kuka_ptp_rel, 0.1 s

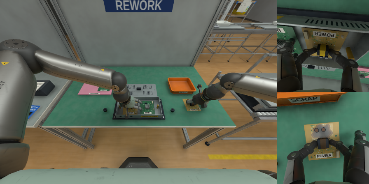R joints 109 71 -123 115 -60 -17 -139, 519 -396 20, 34 -5 -94, -2 -100 5, 30, tips 0 -23 144, 23 87 141, 0 24 146, -23 81 144. L joints 104 23 -114 121 -65 -18 95, 486 57 37, 33 -9 -94, 2 100 -8, 29, tips 0 23 144, 23 -78 145, 0 -24 146, -23 -78 145. Torso joints 654. Base. Head 0 48. Camera 133 -2 579, 67 0 -75, 0 -100 0

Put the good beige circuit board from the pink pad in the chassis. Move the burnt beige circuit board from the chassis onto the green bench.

R: PTP_REL {A1 0.00, A2 -0.03, A3 0.00, A4 0.03, A5 -0.02, A6 -0.03, A7 0.05}
R: GRIP(42.4)
R: SET_thumb({thumb_x 0.0, thumb_y -1.4, thumb_z -0.1})
R: SET_index({index_x 0.0, index_y 1.0, index_z -1.0})
R: SET_middle({middle_x 0.0, middle_y 1.0, middle_z 0.0})
R: SET_ring({ring_x 0.0, ring_y 1.5, ring_z -1.4})
L: PTP_REL {A1 -0.01, A2 0.05, A3 -0.02, A4 0.03, A5 0.03, A6 -0.03, A7 -0.03}
L: GRIP(36.3)
L: SET_thumb({thumb_x 0.0, thumb_y 1.5, thumb_z -0.2})
